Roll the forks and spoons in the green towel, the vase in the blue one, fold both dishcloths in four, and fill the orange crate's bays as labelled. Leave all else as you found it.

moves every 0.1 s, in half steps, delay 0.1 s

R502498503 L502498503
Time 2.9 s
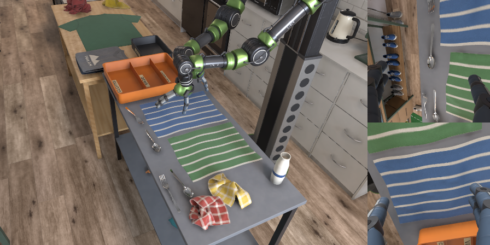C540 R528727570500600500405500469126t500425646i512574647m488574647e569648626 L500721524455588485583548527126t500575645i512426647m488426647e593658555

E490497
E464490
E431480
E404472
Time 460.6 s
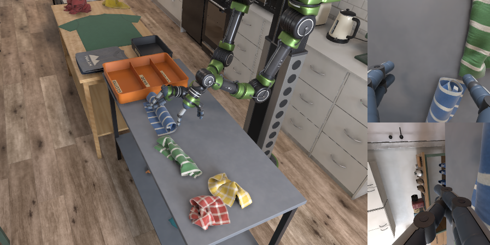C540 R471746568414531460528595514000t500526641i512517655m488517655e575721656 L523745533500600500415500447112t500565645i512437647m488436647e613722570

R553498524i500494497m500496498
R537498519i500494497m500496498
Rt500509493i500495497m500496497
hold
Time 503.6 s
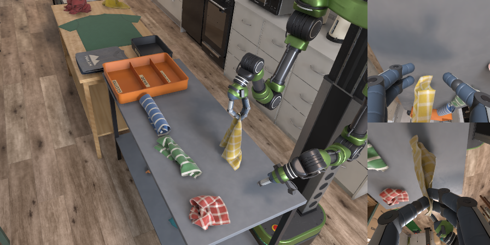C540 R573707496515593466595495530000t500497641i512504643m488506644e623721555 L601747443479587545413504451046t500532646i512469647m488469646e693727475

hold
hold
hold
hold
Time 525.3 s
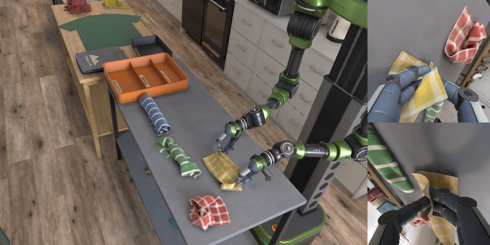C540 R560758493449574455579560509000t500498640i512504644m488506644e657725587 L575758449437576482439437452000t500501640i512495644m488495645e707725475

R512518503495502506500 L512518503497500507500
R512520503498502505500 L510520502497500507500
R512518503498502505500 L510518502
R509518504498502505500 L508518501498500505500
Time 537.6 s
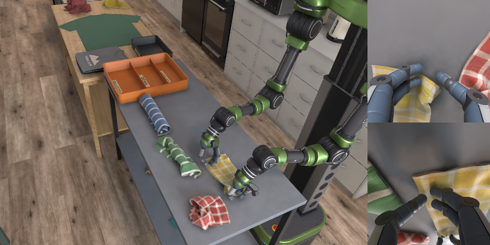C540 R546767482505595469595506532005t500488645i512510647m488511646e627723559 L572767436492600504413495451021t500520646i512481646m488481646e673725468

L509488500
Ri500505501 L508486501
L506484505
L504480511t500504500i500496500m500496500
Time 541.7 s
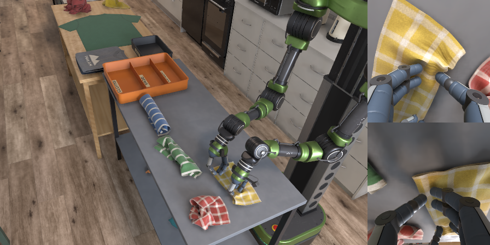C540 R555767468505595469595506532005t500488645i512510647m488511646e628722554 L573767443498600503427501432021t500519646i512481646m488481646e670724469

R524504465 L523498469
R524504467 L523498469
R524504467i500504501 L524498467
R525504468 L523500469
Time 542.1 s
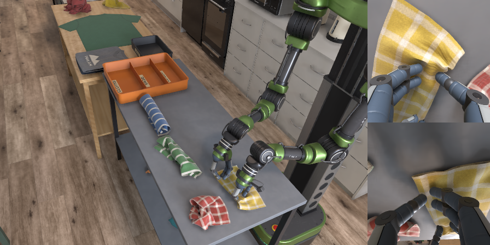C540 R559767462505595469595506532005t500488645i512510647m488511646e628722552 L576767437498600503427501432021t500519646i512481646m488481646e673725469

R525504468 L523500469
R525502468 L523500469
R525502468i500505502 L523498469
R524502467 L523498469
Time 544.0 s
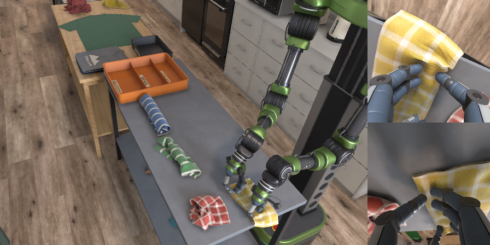C540 R570767444505595469595506532005t500488645i512511646m488511646e628719542 L588767419498600503427501432021t500519646i512481646m488481646e679726467

L508468492507492503500t500506500i500494500m500494500
L512458488512488503500m500495500
L515462485516484503500t500503500m500497500
L517470481519480502500t500510500i500490500m500490500
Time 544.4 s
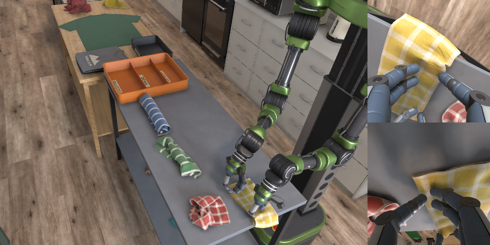C540 R570767444505595469595506532005t500488645i512511646m488511646e628719542 L590762417496600508430503428032t500525646i512476647m488476646e678725466

L519478478523476502500i500491500m500491500
L520484474529474500500
L522488470531470499500
L525492469533468499500
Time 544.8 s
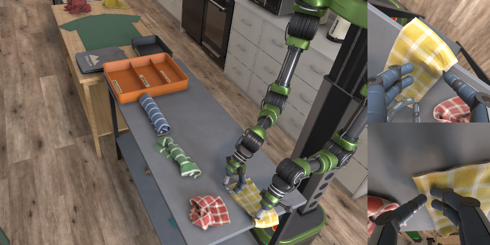C540 R570767444505595469595506532005t500488645i512511646m488511646e628719542 L593759413494597522442514420049t500534646i512468647m488468647e676725463

Ri500505502 L525494469533468499500
L525494469533468499500
L523494469533470499500
L523494469533470499500
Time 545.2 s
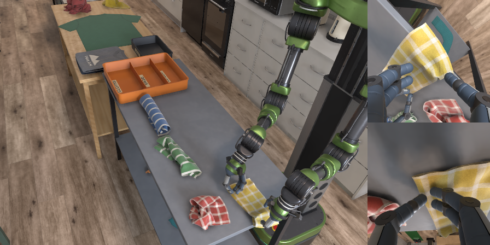C540 R570767444505595469595506532005t500488645i512511646m488511646e628719542 L597758408488591540458532415050t500534646i512467647m488467647e673723458

L525494469534470498500
L525494469532468497500
Ri500505503 L524494471532468497500
L523496473534470498500
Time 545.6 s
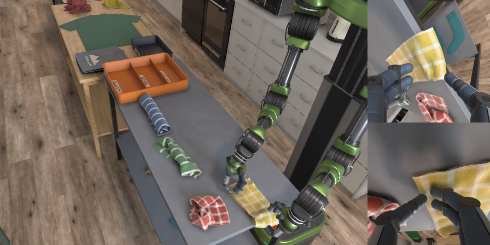C540 R570767444505595469595506532005t500488645i512511646m488511646e628719542 L601757403479581555475550417050t500534646i512467647m488467647e672722451

L522500475534472498500
L519506478535476496500
Ri500505502 L517514481537478495500
L514520484538482493500
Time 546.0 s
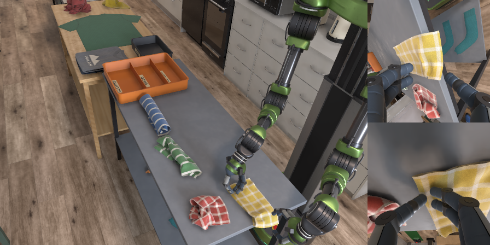C540 R570767444505595469595506532005t500488645i512510647m488511646e628719542 L604757398471568567490568427050t500534646i512467647m488467647e671720445

L513524486538484493500
L511526490539486491500
L511526490539486491500
L511528490539486491500
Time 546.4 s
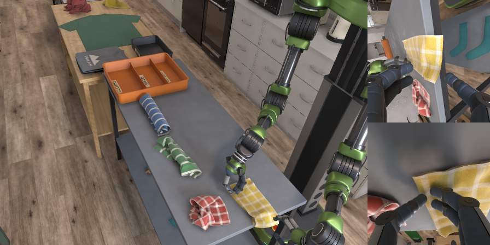C540 R570767444505595469595506532005t500488645i512510647m488511646e628719542 L606761396466551579500584445050t500534646i512467647m488467647e669716437

Ri500505501 L511526490539486491500
L511526490541486492500
L510524491538486493500
L509516495524490495500
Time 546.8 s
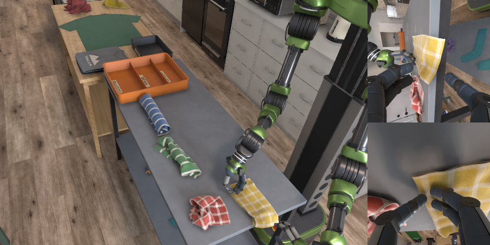C540 R570767444505595469595506532005t500488645i512511646m488511646e628719542 L608766394461532586508595469050t500534646i512467647m488467647e667711427

hold
L501500503503500499500
hold
hold
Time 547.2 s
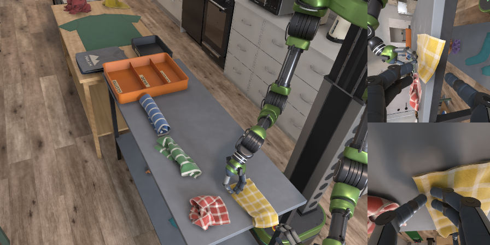C540 R570767444505595469595506532005t500488645i512511646m488511646e628719542 L608767393459526588511597477050t500534646i512467647m488467647e666707422

hold
hold
Ri500504502
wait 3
R503502503 L500496504
Re499508497 Le502512505
Re499518497 L501496503e503526508
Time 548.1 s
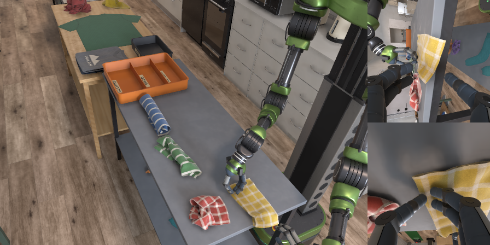C540 R570767444505595469595506532005t500488645i512511646m488511646e628719542 L608767393459526588511597477050t500534646i512467647m488467647e666707421

Ri500504502e499528497 Le505538509
Re497536497 Le505546509
Re498538495 Le504550511
Re496540494 Le505550509
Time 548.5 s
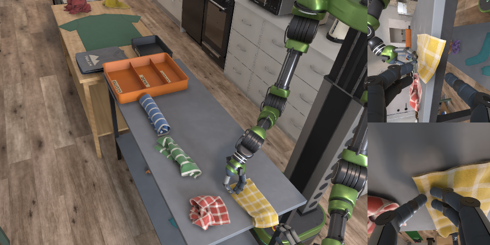C540 R570767444505595468595506532005t500488645i512511646m488511646e628723541 L608767393459526588511597476050t500534646i512467647m488467647e666713423

Re496538494 L501498503e504546506
Re496532494 Le502538505
R501504503e498524495 L501500503500500500500e501528503
Re497514497 Le500516500
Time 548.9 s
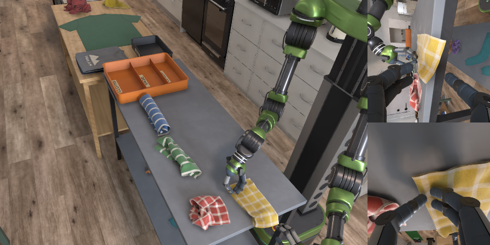C540 R571767444505595468595506532005t500488645i512510647m488511646e627730541 L608767393459526588511597476050t500534646i512467647m488467647e667722425

hold
L501498503
hold
hold
R504504500 L498506505505500502500t500505500i500495500m500495500
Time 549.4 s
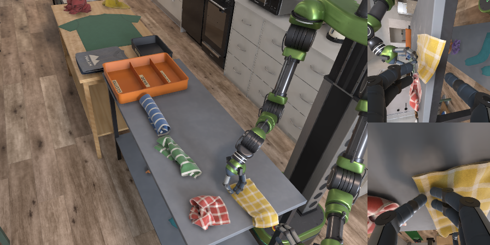C540 R570767444505595469595506532005t500488645i512511647m488511646e627732540 L608767393459526588511597476050t500534646i512467647m488467647e667724425

R505504498 L494514508509500504500
R507504494 L493518510513500506500
R507506494 L493520510514500508500
R507506494 L494520508514500508500
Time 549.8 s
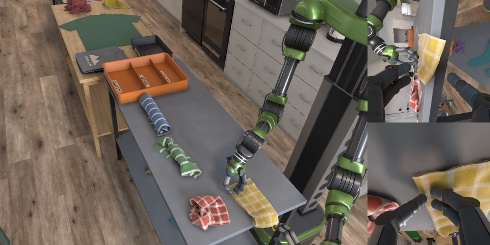C540 R571767443505595469595506532005t500488645i512511647m488511646e627732540 L607769394459521589509598481059t500539646i512463647m488463647e667723424

R507506494 L493520510513500506500m500499500
R507506494 L492518512511498505500
R506506496 L491516516511498505500
R505506498i500505503 L491512520
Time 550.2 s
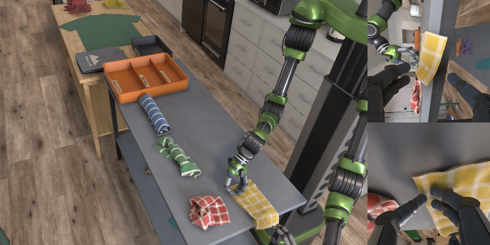C540 R572767442505595469595506532005t500488645i512510647m488511646e627731539 L606773396458511590505599490060t500539646i512462647m488462647e665719420

R505508498 L490506522505500502500
L488502527
R504508502 L487500529
L486498531
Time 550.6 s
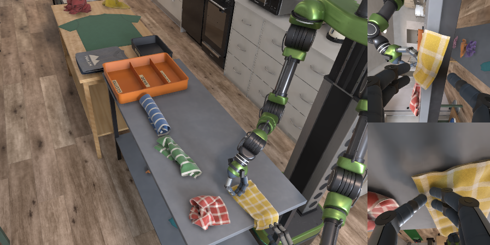C540 R572767441505595469595506532005t500488645i512510647m488511646e627731539 L604774399458507590503600494060t500539646i512462647m488462647e664720421

Ri500507502 L488498532
L488498532
L489500530
L491498520
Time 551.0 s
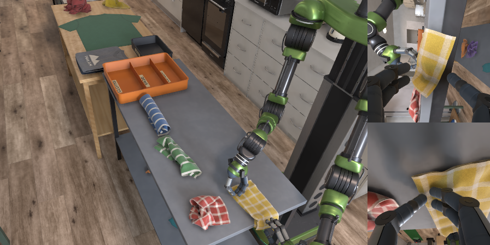C540 R572767441505595469595506532005t500488645i512510646m488511646e627731539 L602774404457507590503600494060t500539646i512462647m488462647e665723426

hold
Ri500507503
L501498503
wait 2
Ri500508503 L501496503t500493499i500505500m500505500
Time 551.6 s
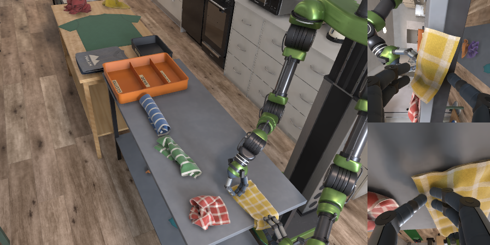C540 R572767441505595469595506532005t500488645i512510646m488511646e627731539 L601774407457507590503600494060t500539646i512462647m488462647e665725428

L501492503t500497500i500503500m500503500
L499488502t500499500i500501500m500501500
L499488502t500491499i500507499m500507499
Ri500508504 L501488503t500497500i500503500m500503500
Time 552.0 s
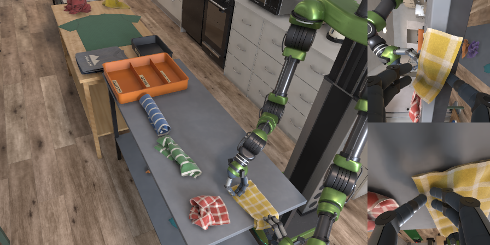C540 R572767441505595469595506532005t500488645i512510646m488511646e627731539 L600773407457507590503600494054t500536645i512465647m488465647e665725429

L501488503t500495500i500505500m500505500
L501488503t500497500i500504500m500504500
L501488503t500495500i500505500m500505500
L501490503i500505500m500505500
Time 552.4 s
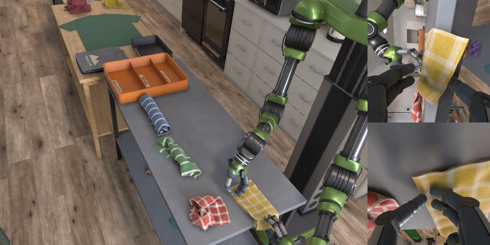C540 R572767441505595469595506532005t500488645i512510647m488511646e627731539 L600771407457507590503600494042t500529645i512471646m488470646e666725429

L501490503t500496500i500504500m500504500
Ri500509503 L501488503t500496500i500504500m500504500
L501488503t500496500i500504500m500504500
L499488502t500496500i500504500m500504500
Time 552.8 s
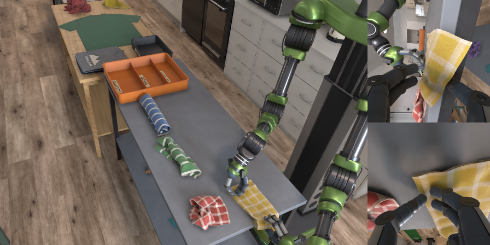C540 R572767441505595469595506532005t500488645i512510647m488511646e627731539 L600770407457507590503600494032t500524645i512476646m488475646e666726430

L499490502t500496500i500504500m500504500
L499492502i500504500m500504500
Lt500493498i500506499m500506499
L501496503t500499500i500502500m500502500
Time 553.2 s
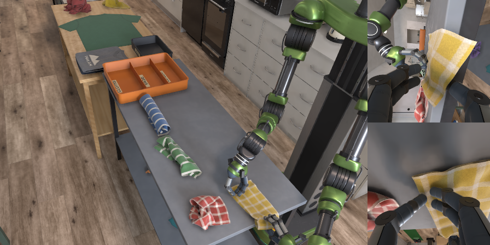C540 R572767441505595469595506532005t500488645i512510647m488511646e627731539 L600768407457507590503600494023t500520645i512480646m488480646e666726430

Lt500492497i500506498m500506498
L501498503t500502501i500499501m500499501
Lt500503501
Ri500509503
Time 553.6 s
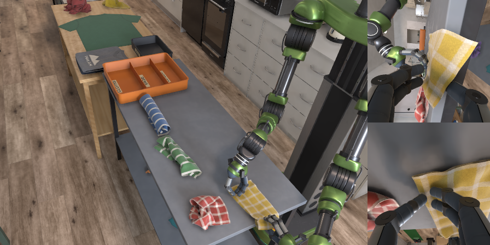C540 R572767441505595469595506532005t500488645i512510647m488511646e627731539 L600768407457507590503600494016t500516644i512484646m488483646e666726430

hold
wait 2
Ri500510503 Lt500498501i500503500m500503500
Lt500495498i500505498m500505498
Lt500498500i500503500m500503500
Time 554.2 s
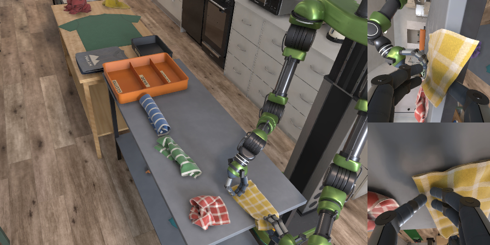C540 R572767441505595469595506532005t500488645i512511646m488511646e627731539 L600768407457507590503600494019t500519646i512483647m488483647e666726430

Lt500493497i500506498m500506498
Lt500484494i500512496m500512496
Lt500499500i500502500m500501500
Lt500495499i500505499m500505499
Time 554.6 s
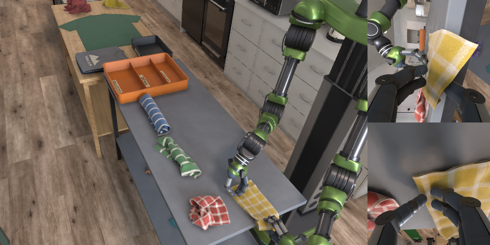C540 R572767441505595469595506532006t500488645i512511646m488511646e627731539 L600768407457507590503600494000t500508641i512492644m488492644e666726430

Lt500506503i500496502m500496502
Ri500509504 Lt500492497i500506498m500506498
Lt500483491i500514494m500514494
Lt500481490i500515493m500515493
